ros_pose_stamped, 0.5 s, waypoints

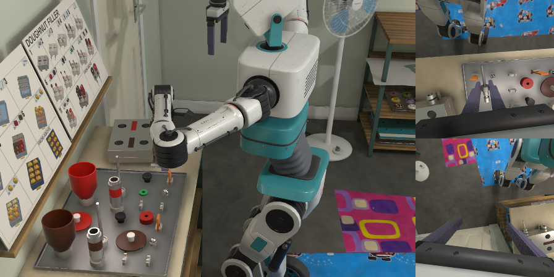R 381 -336 297, 0 0 -100, 0 100 0, 128. L 336 259 103, 0 1 -100, -36 93 1, 23. Base. Camera -351 1618 1128, 31 -79 -52, -93 -37 1
right_pose: {position: {x: 0.3814, y: -0.3356, z: 0.2974}, orientation: {x: 0.000, y: -1.000, z: 0.001, w: 0.000}}
right_gripper: {position: 0.1280}
left_pose: {position: {x: 0.3362, y: 0.2595, z: 0.1029}, orientation: {x: 0.184, y: -0.983, z: -0.006, w: 0.001}}
left_gripper: {position: 0.0228}
base: {forward: 0.0000, left: 0.0000, turn_left: 0.000}

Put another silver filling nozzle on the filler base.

right_pose: {position: {x: 0.3810, y: -0.3349, z: 0.2976}, orientation: {x: 0.000, y: -1.000, z: 0.000, w: 0.000}}
left_pose: {position: {x: 0.3696, y: 0.1220, z: 0.1029}, orientation: {x: 0.196, y: -0.981, z: -0.002, w: 0.000}}
left_gripper: {position: 0.0004}
